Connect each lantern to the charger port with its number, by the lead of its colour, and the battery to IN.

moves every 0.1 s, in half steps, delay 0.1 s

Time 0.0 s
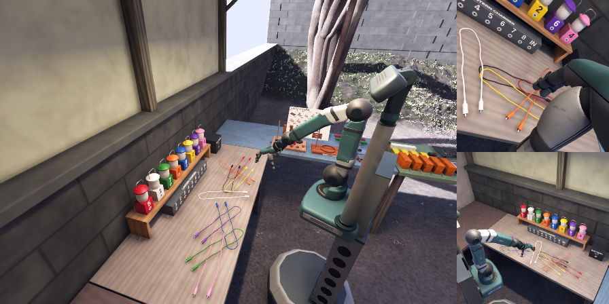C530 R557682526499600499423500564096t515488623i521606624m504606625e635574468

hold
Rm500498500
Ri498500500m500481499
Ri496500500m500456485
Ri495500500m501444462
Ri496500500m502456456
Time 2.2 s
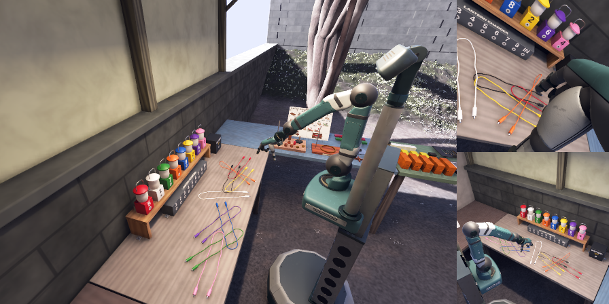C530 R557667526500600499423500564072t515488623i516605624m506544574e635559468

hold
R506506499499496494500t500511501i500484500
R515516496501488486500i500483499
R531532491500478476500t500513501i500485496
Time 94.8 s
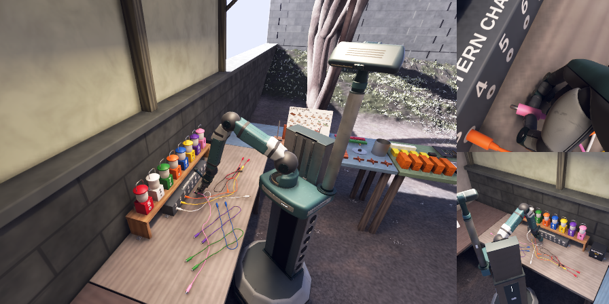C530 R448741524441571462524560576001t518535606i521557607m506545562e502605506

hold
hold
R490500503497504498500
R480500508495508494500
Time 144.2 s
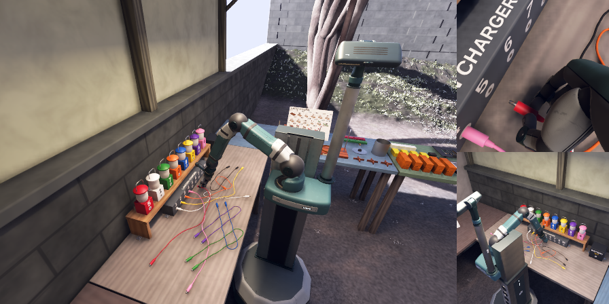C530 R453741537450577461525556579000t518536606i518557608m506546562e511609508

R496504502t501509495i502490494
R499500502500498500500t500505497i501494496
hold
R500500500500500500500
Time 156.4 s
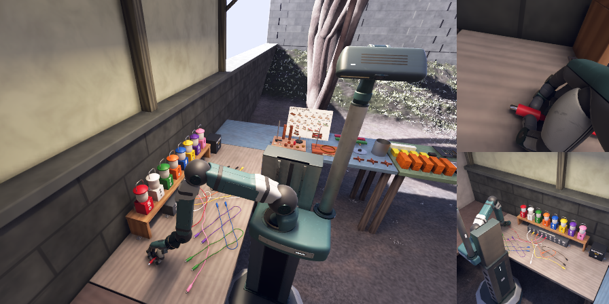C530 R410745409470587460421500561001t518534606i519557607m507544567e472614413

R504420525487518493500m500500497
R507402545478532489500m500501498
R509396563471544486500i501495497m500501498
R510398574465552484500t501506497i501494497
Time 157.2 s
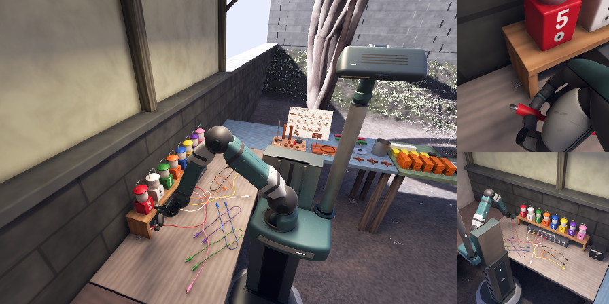C530 R414709431456575450471540587001t518534606i519557607m507545562e494584423

R512492585467564484500
R512514583471564486500t501511494i501489494
R499526569477550488500
R480524548487528493500
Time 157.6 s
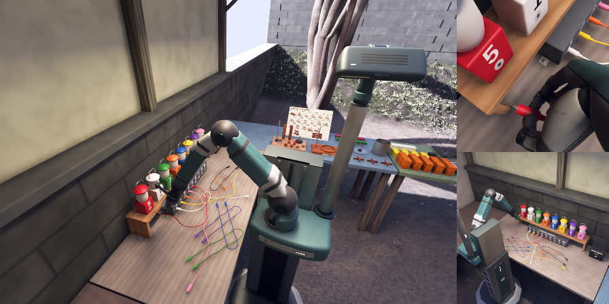C530 R415708449442569458516561578001t518535606i518556607m507545562e494586429

R473516527495510496500
R482506514t501510495i502491496
R493500507t501506497i501494498
Rt501505498i501495498
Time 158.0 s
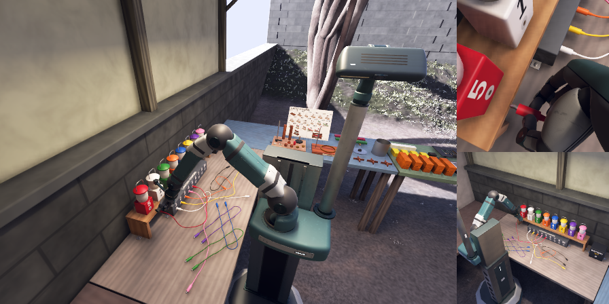C530 R411711454440570460523563574001t518535606i519556608m507545562e491590431

R500500500
hold
hold
R490502503498502496500
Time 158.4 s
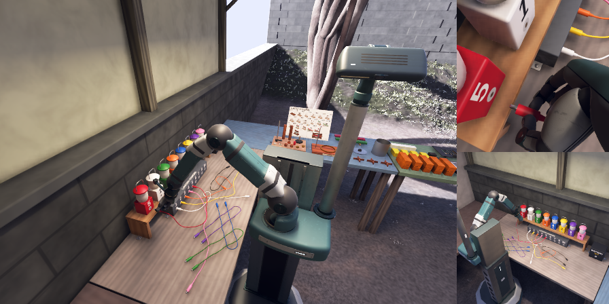C530 R411711454440570460523563574002t518534606i519557608m507545562e491590431

R478502506496504492500
R473502510494504491500
R476500510496504492500
R483500507496504495500
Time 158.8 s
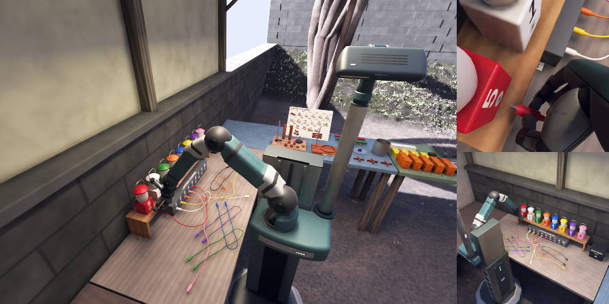C530 R406711455443572459529564572002t518534606i519557608m507545562e488593432

R485498504
R488500503500500500500
R490500503
Rt501506497i501494497
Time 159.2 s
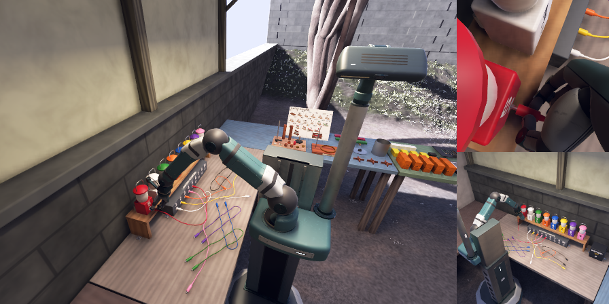C530 R404711456444572459530564571002t518534606i519557608m507545562e487595432

Rt501507496i501493496
Rt501508496i501492496
Rt502509495i502491495
R494498501t502513493i502488493m500500501
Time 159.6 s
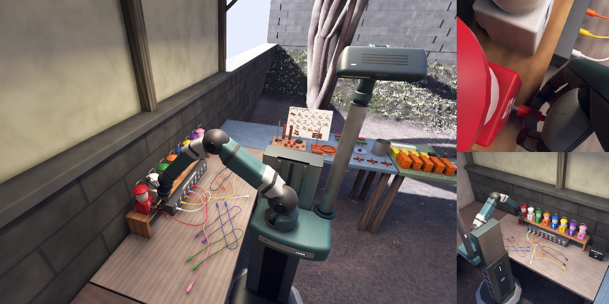C530 R403711456444572459530564571001t517534606i518557608m507545562e487595432

R489498502t504521487i505480486
R484496501t505527481i504476480
R479492502i501475479
R479494502
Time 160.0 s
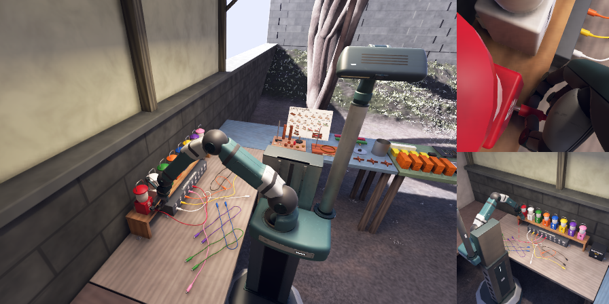C530 R402711456444572459531564571000t515536605i519557608m507545563e486596432

R479494502
R476494502502498501500m500500499
Rt506525482
hold
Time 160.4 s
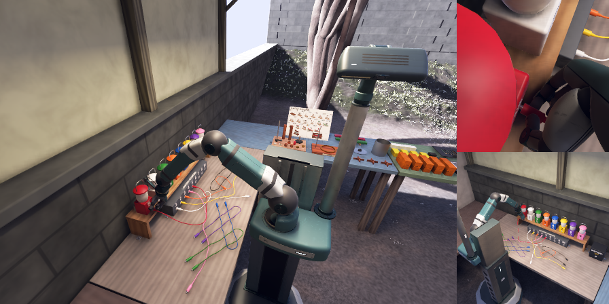C530 R401711456444572459531564571000t515537605i518557608m507545563e485597433

hold
R484494501
hold
Rt505520488i505479486
Rt502507496i502492496
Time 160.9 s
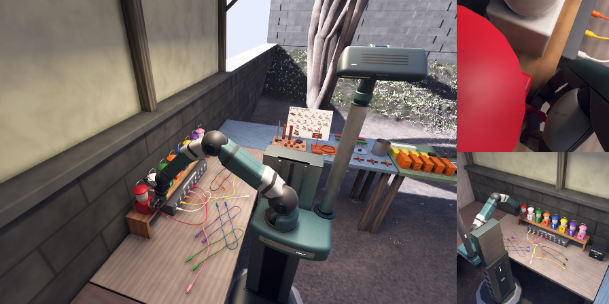C530 R401711457444572459531564570000t515537605i518557608m507545562e485597433

R487494501t500499500i500501500
R492496501t500496500i499502500
R498500499t500494502i499503499
R512502497502498501500t501490503i499506499m500499505
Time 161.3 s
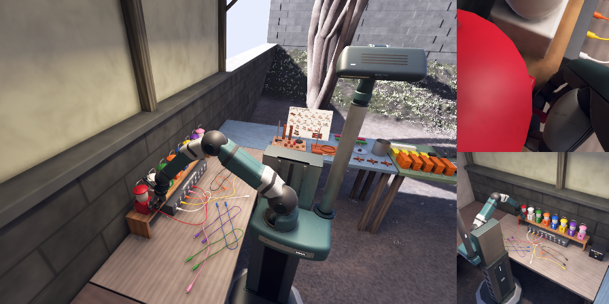C530 R400710457444572459530564571004t515534605i518561608m507545562e485597432

R521502495502498504500t502494501m500498507
R528502496504496505500t502497500i499505499m500499508
R529504494505494506500i499505500m500500507
R521504495505496506500i500502500
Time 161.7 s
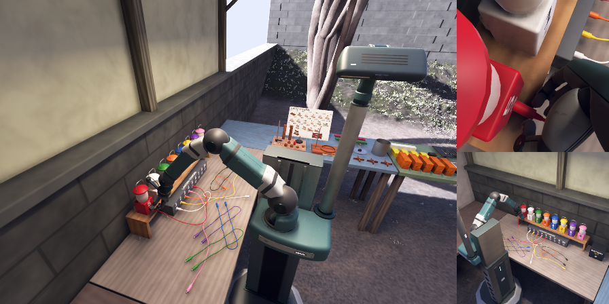C530 R405711456443571459525563573012t517529606i517567607m507544571e488593432

R512500497504498505500i500499500m500500503
Ri500498500
hold
Ri500499501
